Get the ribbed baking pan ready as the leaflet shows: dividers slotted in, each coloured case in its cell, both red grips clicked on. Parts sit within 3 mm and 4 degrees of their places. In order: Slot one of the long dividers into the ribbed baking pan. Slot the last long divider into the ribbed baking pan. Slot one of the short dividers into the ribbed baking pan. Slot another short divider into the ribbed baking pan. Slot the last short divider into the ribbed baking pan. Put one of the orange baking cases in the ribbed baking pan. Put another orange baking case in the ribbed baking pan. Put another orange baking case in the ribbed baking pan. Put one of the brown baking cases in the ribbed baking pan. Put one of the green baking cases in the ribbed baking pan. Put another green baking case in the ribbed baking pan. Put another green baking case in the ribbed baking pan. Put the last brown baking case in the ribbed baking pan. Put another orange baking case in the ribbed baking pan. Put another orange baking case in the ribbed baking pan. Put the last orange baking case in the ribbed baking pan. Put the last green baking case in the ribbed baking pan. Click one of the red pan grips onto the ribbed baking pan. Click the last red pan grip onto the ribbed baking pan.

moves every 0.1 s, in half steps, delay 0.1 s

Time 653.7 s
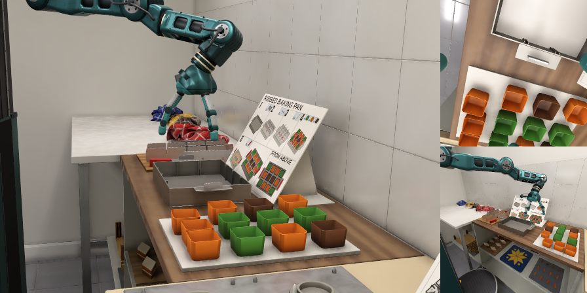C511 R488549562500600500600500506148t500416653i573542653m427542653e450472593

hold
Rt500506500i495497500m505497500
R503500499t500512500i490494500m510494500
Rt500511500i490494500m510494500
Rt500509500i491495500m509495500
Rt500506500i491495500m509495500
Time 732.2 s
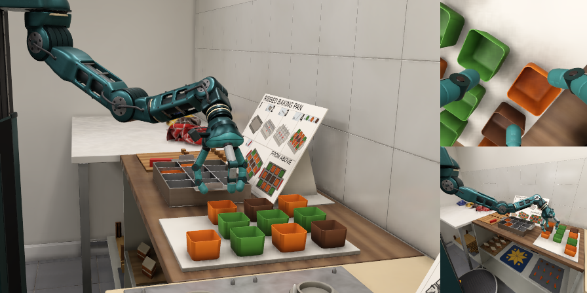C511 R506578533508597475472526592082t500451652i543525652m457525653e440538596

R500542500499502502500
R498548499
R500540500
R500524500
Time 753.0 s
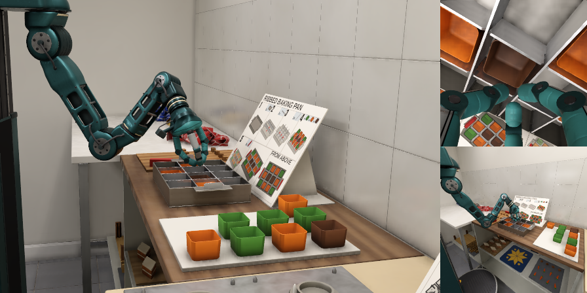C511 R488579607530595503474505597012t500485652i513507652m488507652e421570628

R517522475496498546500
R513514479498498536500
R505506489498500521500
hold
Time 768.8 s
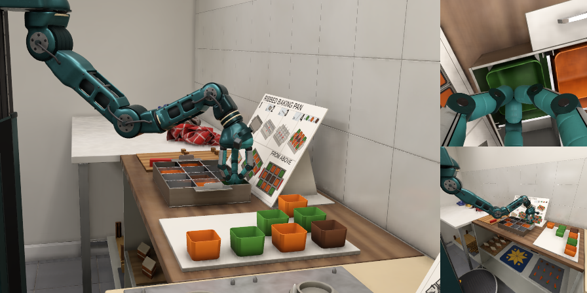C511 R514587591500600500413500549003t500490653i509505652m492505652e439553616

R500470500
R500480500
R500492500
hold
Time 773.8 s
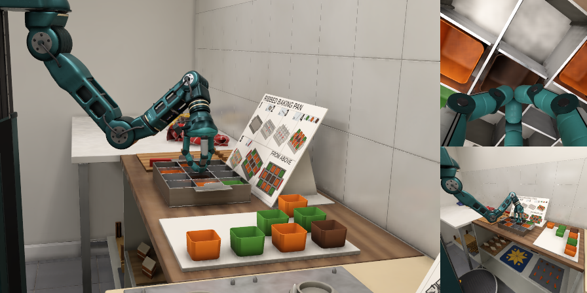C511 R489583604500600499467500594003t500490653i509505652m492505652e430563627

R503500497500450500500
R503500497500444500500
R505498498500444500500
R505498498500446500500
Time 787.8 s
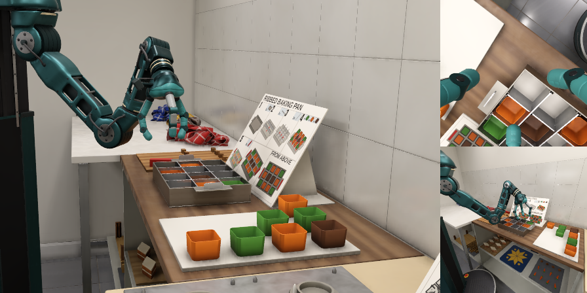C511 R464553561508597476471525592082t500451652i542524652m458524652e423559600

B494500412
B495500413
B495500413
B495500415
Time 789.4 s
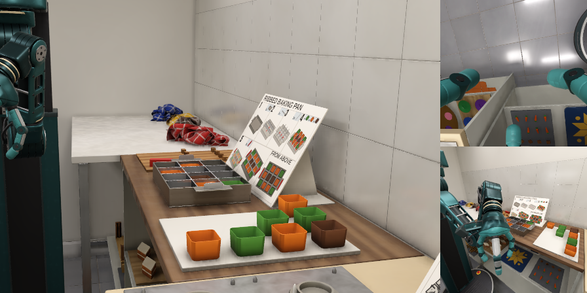C511 R380553507489597477542525587082t500451652i542524652m458524652e379559565

R502500501 B500500495
B506500500
B515500501
B526500502
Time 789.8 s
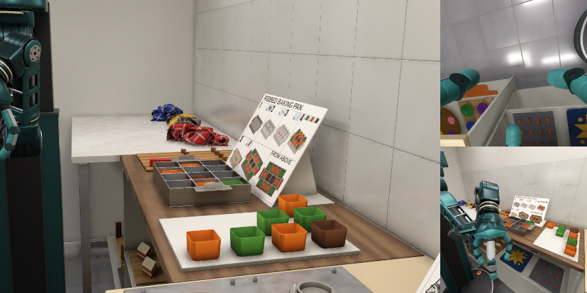C511 R378552506489597477544526586082t500451652i542524652m458524652e378559562

B536500502
B545500502
B552500502
B559500502
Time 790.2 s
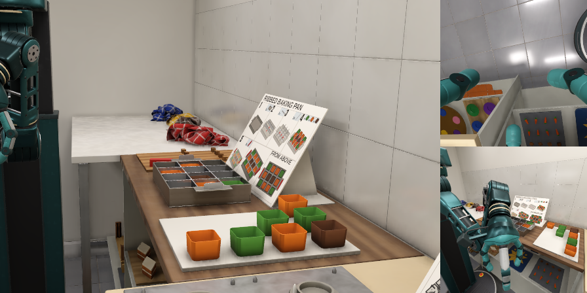C511 R382553491489597477544525586082t500451652i542524652m458524652e383559545

B564500502
B568500502
B571500501
B573500501
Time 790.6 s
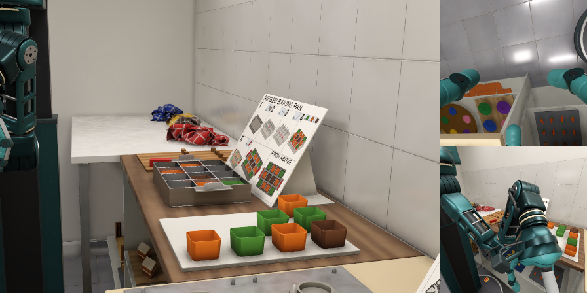C511 R390553465489597477543525586082t500451652i542524652m458524652e391559519

B573500501
B570500501
B568500501
B564500500
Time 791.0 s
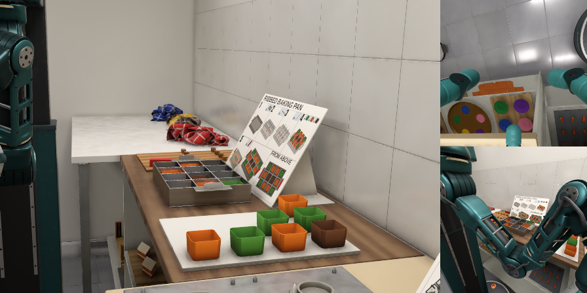C511 R399553436489597477543525587082t500451652i542524652m458524652e400559491

B558500500
B550500500
B542500501
B534500501
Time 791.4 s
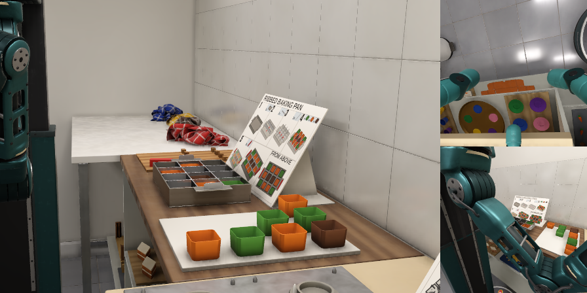C511 R406553414489597478543525587082t500451652i542524652m458524652e406559470

B524500500
B514500500
B505500501
B501500506
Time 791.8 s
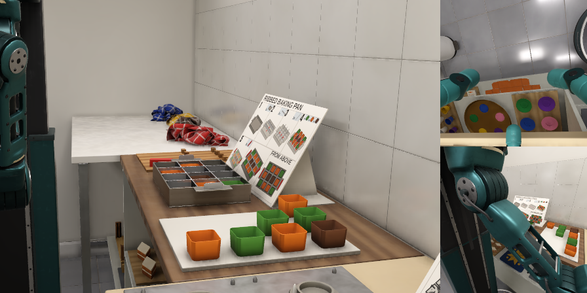C511 R409553405489597478543525587082t500451652i542524652m458524652e408559463

B501500514
B504500524
R503502497 B505501533
B507501543
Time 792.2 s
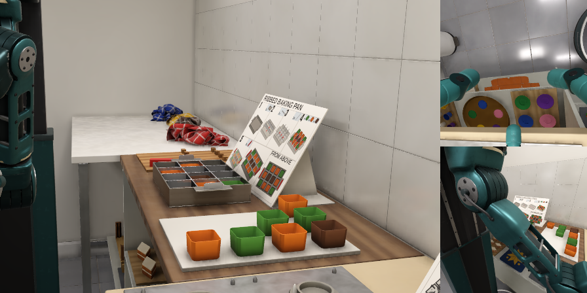C511 R413552407490597477540525588082t500451652i542524652m458524652e411559464

B508501551
R501498503 B509501558
B510501565
R502500501 B511501571
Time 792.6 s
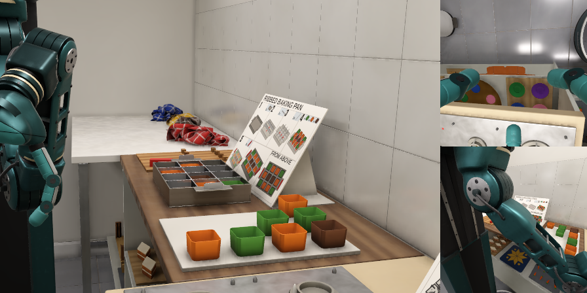C511 R436553411494597475525525594082t500451652i542524652m458524652e426559468

B511501576
B512501579
R501500503 B512501583
B513501585
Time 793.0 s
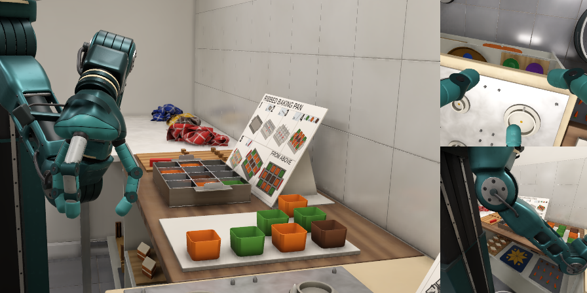C511 R464553423499597475504525597082t500451652i542524652m458524652e442559477

B513502586
B513502586
B513502584
B512501582
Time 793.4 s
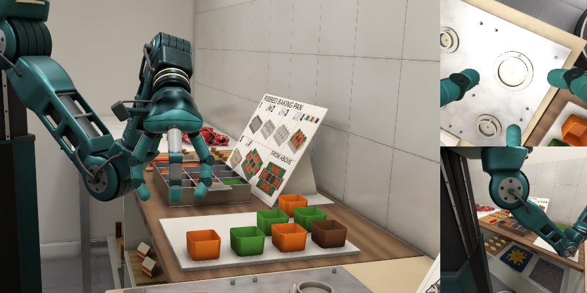C511 R489553441505597475482525595082t500451652i542524652m458524652e454559487

B512501578
B511501575
B511501570
B509501565
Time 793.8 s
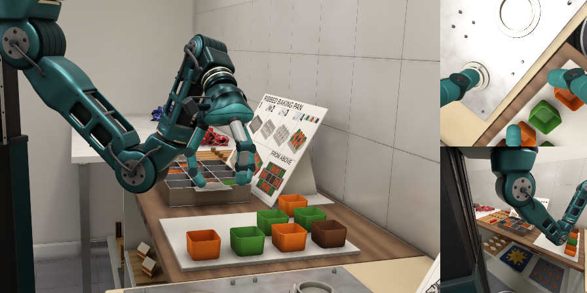C511 R511553468511597477459525588082t500451652i542524652m458524652e467559505

B508501558
R498498499 B507501550
B507501541
R499500497 B505501533
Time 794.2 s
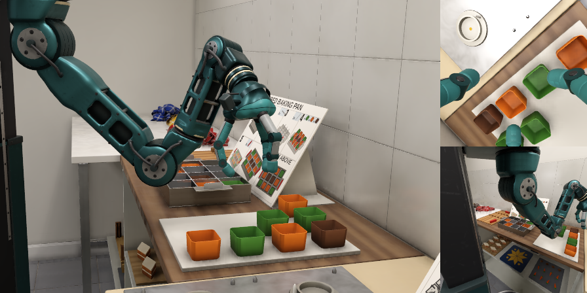C511 R522553487514597479445525580082t500451652i542524652m458524652e472559516

B504501524
R499500497 B502501515
R499498497
hold
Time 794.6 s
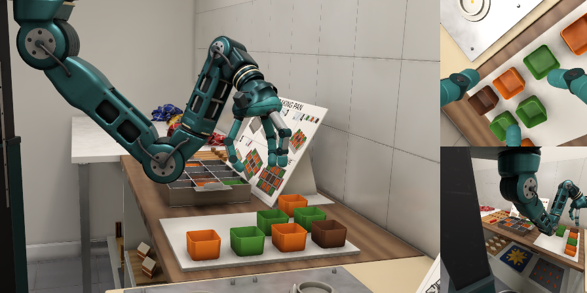C511 R525553495515597480441525576082t500451652i542524652m458524652e473559519

hold
hold
hold
R510514522500510500500 B500500500
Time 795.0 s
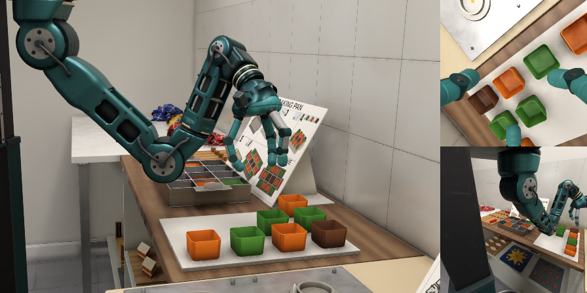C511 R525553494516597480441525576082t500451652i542524652m458524652e473559519

R518532544500518500500
R529558566500526500500
R534576575498532499500
R535584577498534499500
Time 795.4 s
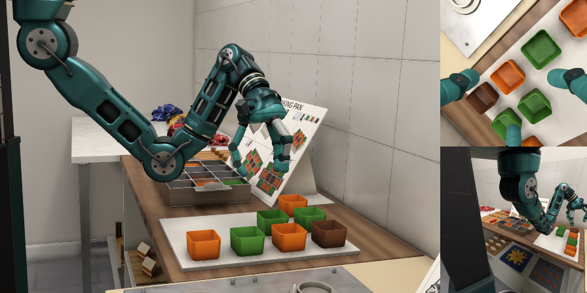C511 R529561504513597478452525584082t500451652i542524652m458524652e471560527

R533580572500530500500
R525562558500524500500
R517542542501518498500
R510522522501510498500
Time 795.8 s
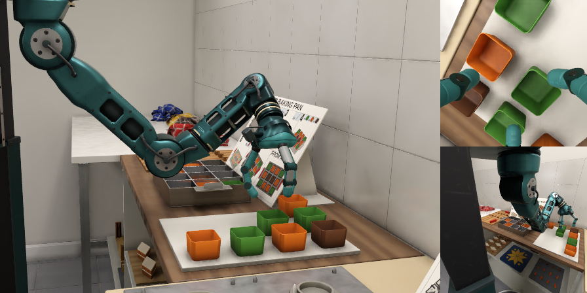C511 R535576517507596475470526592082t500451652i542524652m458524652e471559534

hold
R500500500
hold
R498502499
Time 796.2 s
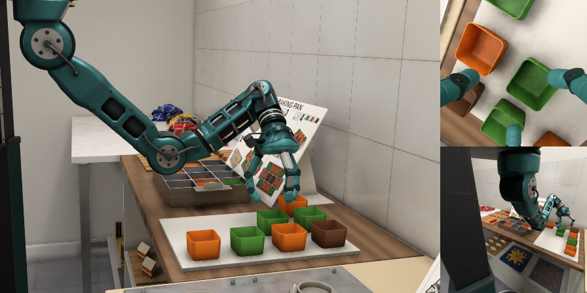C511 R536578519507596475473526593082t500451652i542524652m458524652e471558535

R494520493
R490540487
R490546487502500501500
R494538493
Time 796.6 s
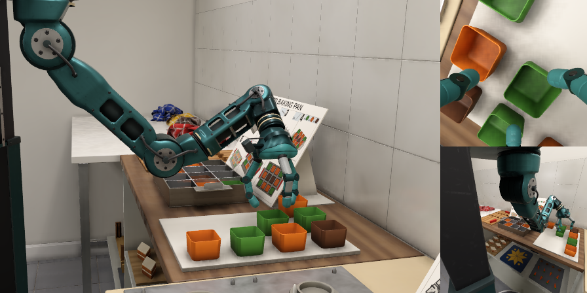C511 R535582518507597475473526593082t500451652i542524652m458524652e469560534

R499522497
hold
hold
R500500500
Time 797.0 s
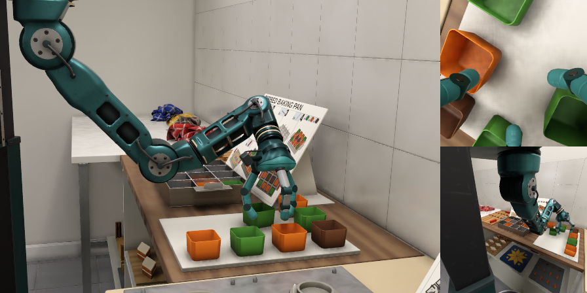C511 R535587517507597476473525593082t500451652i542525652m458524652e467563533

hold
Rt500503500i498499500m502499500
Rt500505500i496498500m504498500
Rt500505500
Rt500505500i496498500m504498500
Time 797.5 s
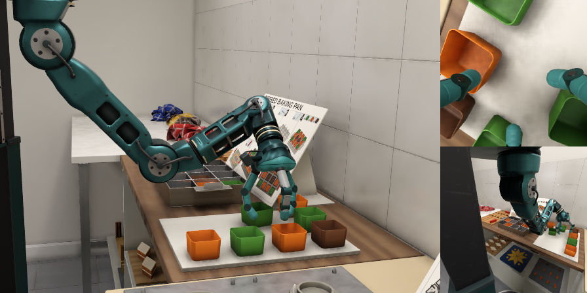C511 R535587517507597476473525593078t500453652i541524652m459524652e467563533

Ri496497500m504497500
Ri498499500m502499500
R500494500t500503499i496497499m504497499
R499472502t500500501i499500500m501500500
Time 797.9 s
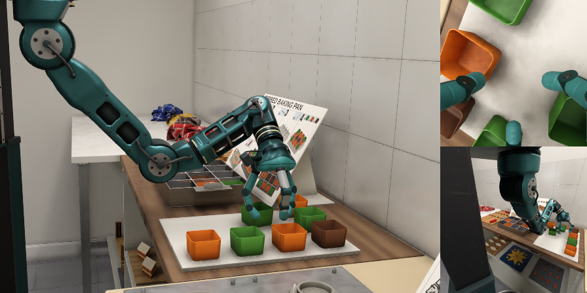C511 R535587517507597476473525593068t500458652i537521652m463521652e467562533

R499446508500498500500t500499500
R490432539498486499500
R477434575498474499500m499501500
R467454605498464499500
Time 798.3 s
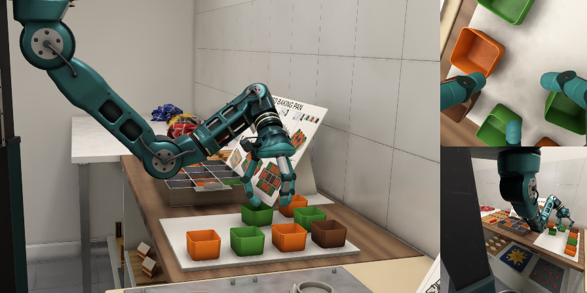C511 R534578520508597476469526592067t500458652i536521652m464521652e469560535

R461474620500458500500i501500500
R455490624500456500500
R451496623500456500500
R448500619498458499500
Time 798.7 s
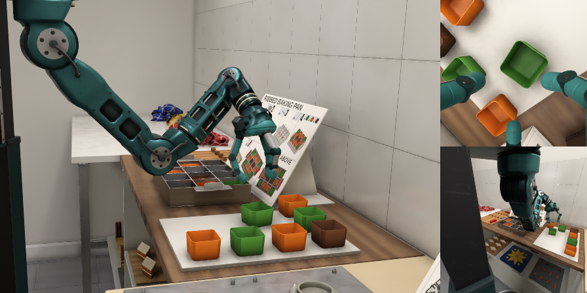C511 R525571547517596479442527577068t500457652i536521652m463521652e460563548

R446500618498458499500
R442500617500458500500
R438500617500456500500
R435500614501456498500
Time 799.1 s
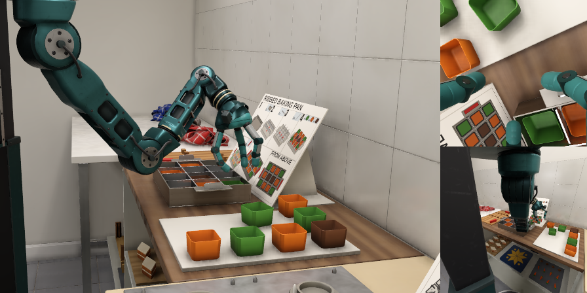C511 R516571569522596483424528559068t500457652i536521652m463521652e453564555

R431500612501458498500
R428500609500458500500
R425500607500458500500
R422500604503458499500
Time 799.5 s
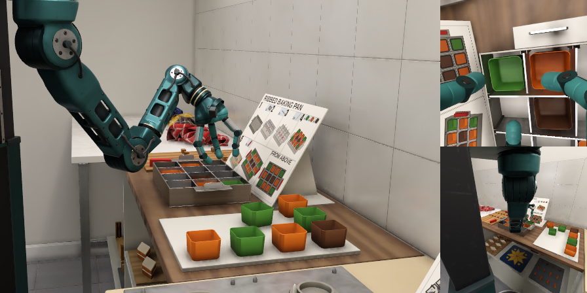C511 R502571592528596490410529532068t500457652i536521652m463521652e443565563

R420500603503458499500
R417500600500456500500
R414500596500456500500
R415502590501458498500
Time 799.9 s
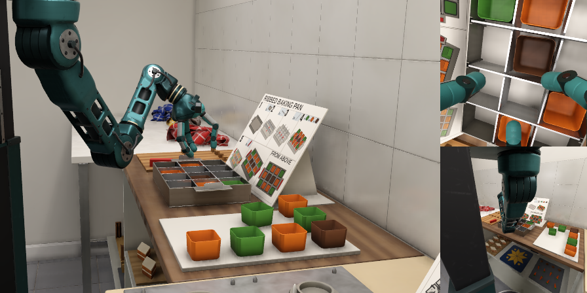C511 R483571617530595500405530500068t500457652i536521652m463521652e430564570

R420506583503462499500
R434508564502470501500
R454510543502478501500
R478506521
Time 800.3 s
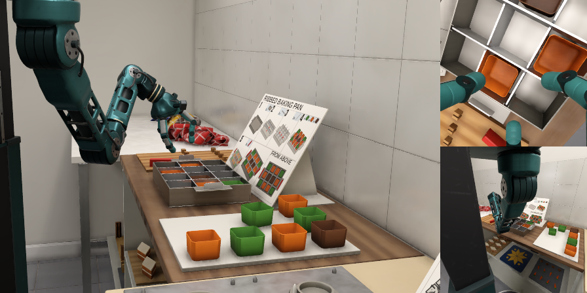C511 R468572632530595507408531477068t500457652i536521652m463521652e423563573

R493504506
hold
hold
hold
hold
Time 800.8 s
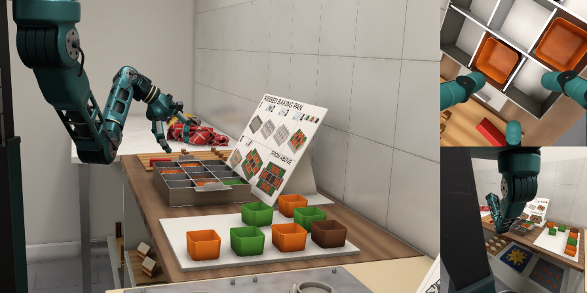C511 R466573634530595509408531474068t500457652i536521652m463521652e423563573

R515500476500508500500t500494500i506503500m495503500
R532500449500518500500t500493500m494503500
R549500419499530502500i505503500
R561500402499536502500
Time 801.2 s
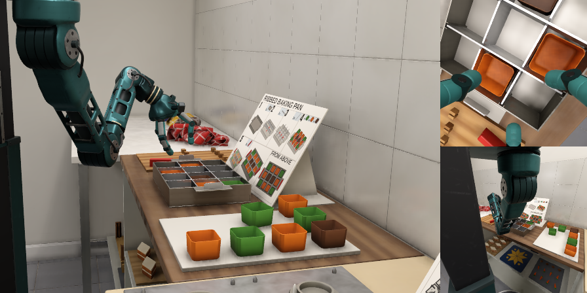C511 R470573627530595507407531482078t500452652i541524652m459524652e424565571

R567504392499540502500
R571504389499542502500
R569504388499544502500
R569502388499544502500
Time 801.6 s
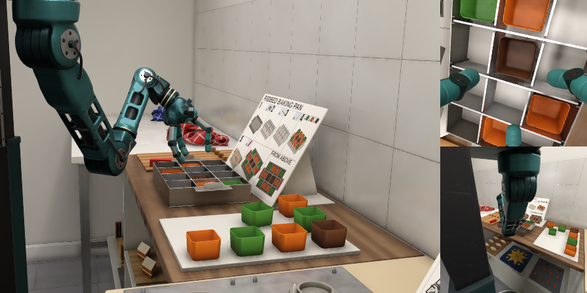C511 R484573605529596498405529509081t500451652i542524652m458524652e431568564

R569504388497542501500
R571504389497542501500
R569504388499542502500
R569502388500542500500
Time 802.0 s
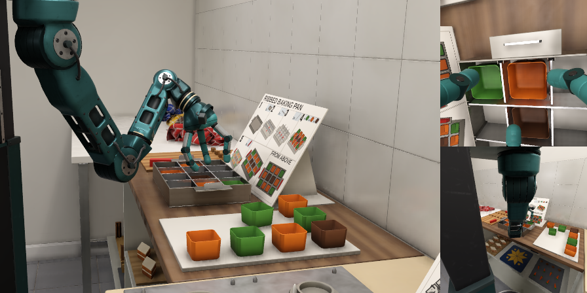C511 R498574581526596489412528537081t500451652i542524652m458524652e439570557

R569504386500542500500
R569504388499542502500
R571504389499542502500
R570504390500540500500
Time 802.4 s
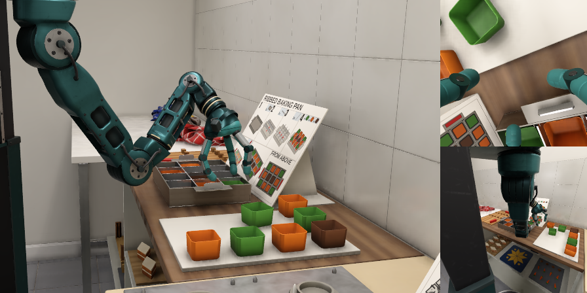C511 R514575555519597482429526565081t500451652i542524652m458524652e451569547

R566504393500540500500
R561506400500538500500
R548508421500530500500
R534510445500520500500
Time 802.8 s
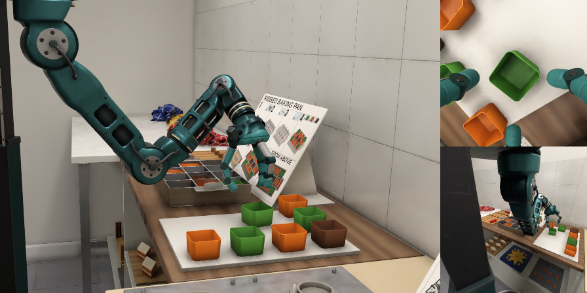C511 R526577534513597479448525582081t500451652i542524652m458524652e461565540

R516506472
hold
hold
R499500502498500499500
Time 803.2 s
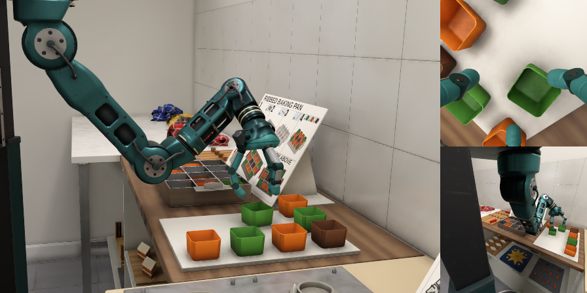C511 R528577530513597478451525584081t500451652i542524652m458524652e462565538

hold
hold
R500522500
R500542500
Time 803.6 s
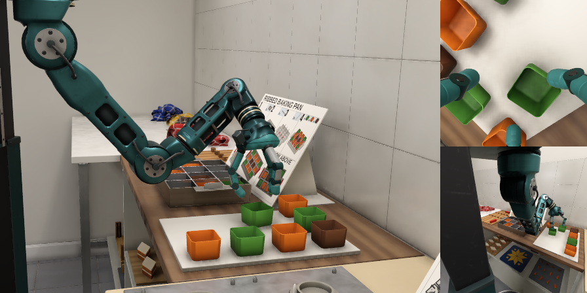C511 R528578531513597477451526583081t500451652i542524652m458524652e462565538

R498548499
R500538500
R500524500
hold
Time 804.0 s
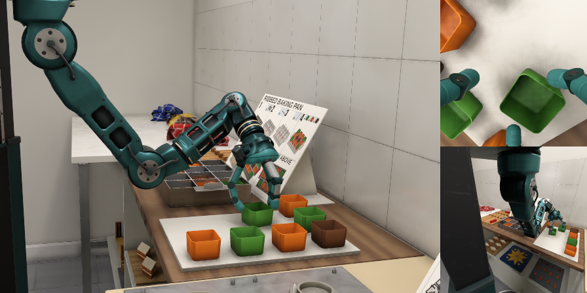C511 R528587531513597477451526583081t500451652i542524652m458524652e459568537

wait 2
Rt500505500i496498500m504498500
hold
Rt500505500i496498500m504498500
Rt500501500
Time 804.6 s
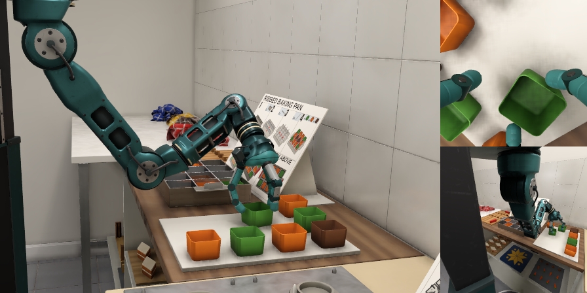C511 R528587531513597477451526583074t500455652i539523652m461523652e459568537

Rt500506499i493496499m507496499
Rt500501500i498499500m502499500
Rt500506500i492496499m507496499
Rt500499500i500500501m500500501
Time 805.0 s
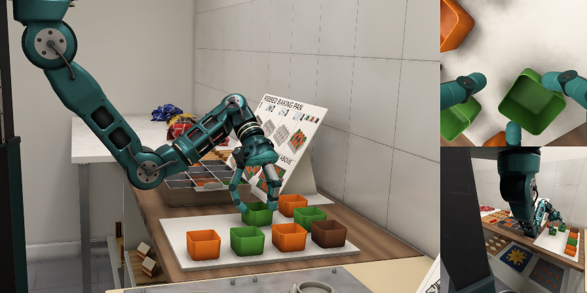C511 R528587531513597477451526583067t500459652i537521652m463521652e459568537

R499484502t500499500
R499458502
R499436523501492498500i499500500m501499500
R496430561500480500500i499499499
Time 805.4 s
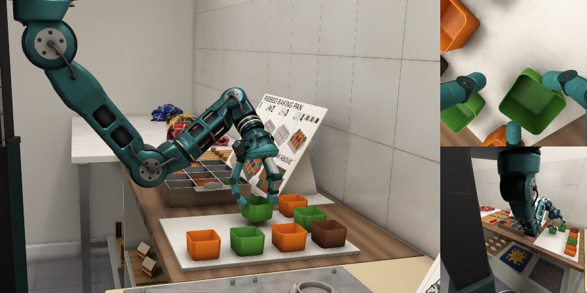C511 R528581531513597477451526583069t500458652i538522653m462522653e460567538

R490442598498468499500m502499499
R482464620498462499500
R474484630498460499500
R467494631500458500500
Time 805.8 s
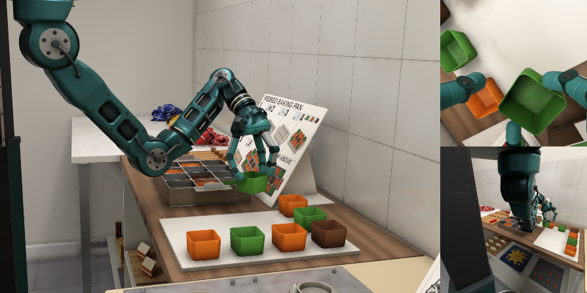C511 R525571555519596481431527567069t500458652i538522652m463521652e459563550

R460500626500458500500
R453500623501458498500i498499500
R445500622501460498500
R439500620501460498500
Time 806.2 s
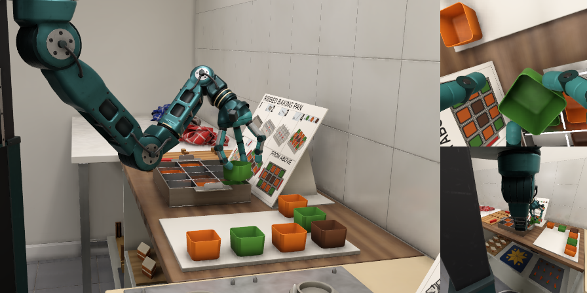C511 R517571578525596486416528547069t500458652i537522653m463521652e454563557

R432500615501460498500
R426500610500460500500i497499500
R419500605500460500500i497498499m502499500
R414500601501460498500
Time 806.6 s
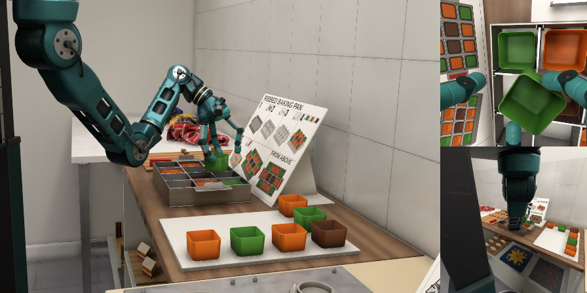C511 R501571605529596494406529518068t500458652i537521653m463521652e442562567

R408500596503460499500
R402500589503460499500
R401502582500462500500
R399506575500462500500
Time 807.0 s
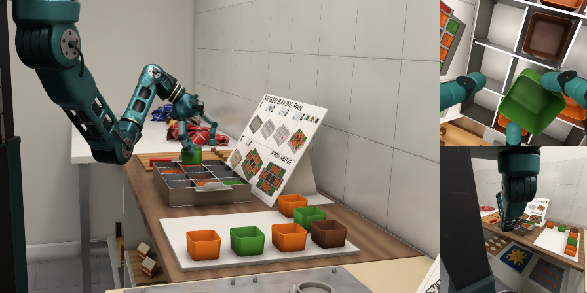C511 R484571622530595502405531494068t500458652i536521652m463522653e433563571

R412506561500468500500
R433510541503476499500i499499500m503498500
R459508524502486501500
R483506510m503498499
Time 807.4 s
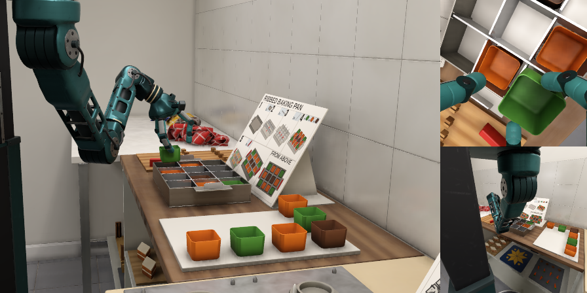C511 R467573634530595508409531474068t500458652i537521652m463521653e423563573

Rm503498499
R503500499500500500500
hold
hold
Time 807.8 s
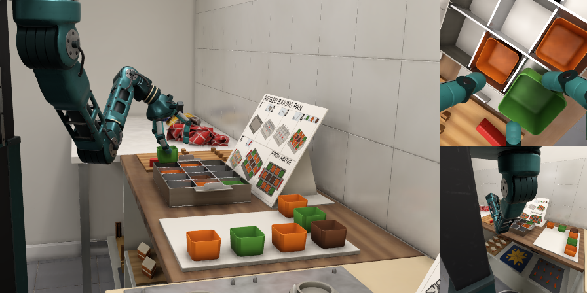C511 R466573634530595508409531474068t500458652i537521652m464521652e423563573

R500500500
R500504500
R501510503500498500500
R501520503i497498500
R502528501500498500500
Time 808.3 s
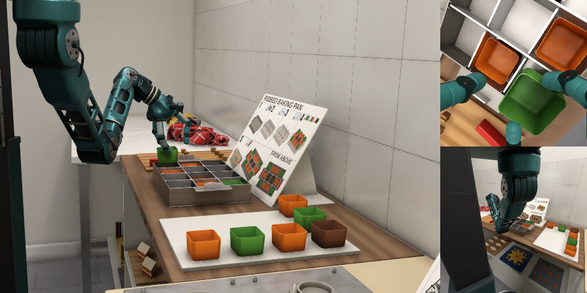C511 R466574635530595509409531473068t500458652i537521652m464521652e423564573

R501534498
R500534500
R500528500m502499500
R500514500
